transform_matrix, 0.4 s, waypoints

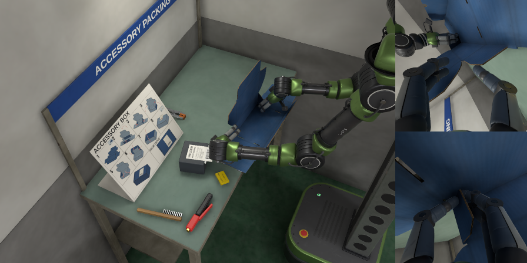R 529 -103 841, 50 11 -86, 30 91 29, 0, tips 0 -12 142, 12 6 144, -12 2 145. L 578 162 916, -3 -95 -30, 62 22 -76, 44, tips 0 31 146, 12 -30 146, -12 -30 147. Base. Camera 115 1199 2259, 34 -55 -76, -88 -47 -5
right matrix: -0.814 0.297 0.499 0.529 0.401 0.909 0.113 -0.103 -0.420 0.292 -0.859 0.841; gripper: 0.000; thumb: 0.000 -0.012 0.142; index: 0.012 0.006 0.144; middle: -0.012 0.002 0.145
left matrix: -0.786 0.618 -0.030 0.578 0.207 0.216 -0.954 0.162 -0.583 -0.756 -0.298 0.916; gripper: 0.044; thumb: 0.000 0.031 0.146; index: 0.012 -0.030 0.146; middle: -0.012 -0.030 0.147
base: 0.000 0.000 0.000

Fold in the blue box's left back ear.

right matrix: -0.817 0.296 0.494 0.528 0.395 0.913 0.105 -0.104 -0.420 0.281 -0.863 0.828; thumb: 0.000 -0.008 0.141; index: 0.012 -0.004 0.142; middle: -0.012 -0.003 0.142
left matrix: -0.780 0.624 -0.037 0.576 0.215 0.212 -0.953 0.161 -0.587 -0.752 -0.299 0.912; thumb: 0.000 0.030 0.145; index: 0.012 -0.029 0.146; middle: -0.012 -0.029 0.147
